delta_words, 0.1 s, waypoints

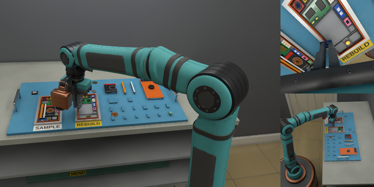R -207 654 871, 0 100 0, 96 0 -29, 8. Camera 710, 4 55 83, 100 -8 0

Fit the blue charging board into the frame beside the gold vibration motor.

R right 19 down 6 near 27 ccw 22 close 1
